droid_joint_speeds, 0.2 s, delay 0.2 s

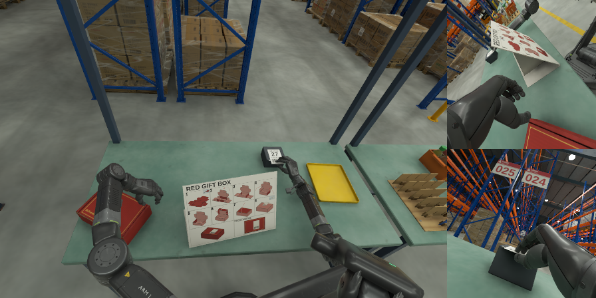R joints 30 24 0 54 -33 24 67, 684 -386 78, 86 22 -45, 48 -12 87, 3, tips 15 37 125, 21 53 126, 4 58 126, -12 60 122, -28 53 109. L joints 91 42 -93 44 129 -88 -92, 560 331 164, 1 0 -100, 5 100 0, 36, tips 15 -21 124, 21 -72 125, 4 -72 125, -12 -73 122, -28 -75 109. Torso joints 314. Base. Camera 18 266 1014, 64 -29 -71, -32 -94 9

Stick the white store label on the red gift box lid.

[0.00, 0.00, 0.00, 0.00, 0.00, 0.00, 0.00, 1.00, 0.001, 0.017, -0.004, -0.005, -0.013, -0.005, 0.000, -0.010, -0.004, -0.001, -0.007, -0.002, 0.000, 0.000, 0.000, 0.00, 0.00, 0.00, 0.00, 0.00, 0.00, 0.00, 0.63, 0.000, 0.000, 0.000, 0.000, 0.000, 0.000, 0.000, 0.000, 0.000, 0.000, 0.000, 0.000, 0.000, 0.000, 0.000, 0.000, 0.000, 0.000, 0.00]
